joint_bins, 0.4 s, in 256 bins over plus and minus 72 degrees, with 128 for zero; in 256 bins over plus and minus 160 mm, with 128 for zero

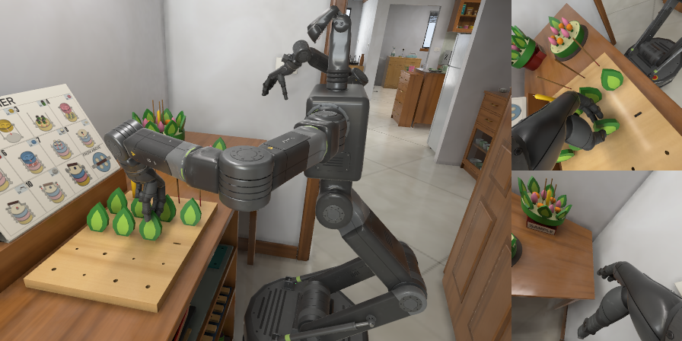R joints 79 109 -36 136 93 -89 52, 283 -412 273, 0 0 -100, 93 -37 0, 96, tips 15 -12 123, 21 106 124, 4 106 125, -13 107 122, -28 104 102. L joints 89 71 -83 91 108 -83 -68, 436 400 88, -2 27 -96, -6 96 27, 19, tips 15 -30 125, 24 -64 125, 7 -64 125, -10 -40 66, -21 -39 60. Torso joints 249. Base. Camera 25 1026 536, 20 -89 -40, -97 -24 5

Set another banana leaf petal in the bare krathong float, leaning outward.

128 128 128 128 128 128 128 255 128 128 128 128 128 128 128 128 128 128 128 128 128 128 128 127 128 128 128 128 129 127 0 128 122 128 127 134 128 128 134 128 128 128 128 128 128 128 128 128 128 128
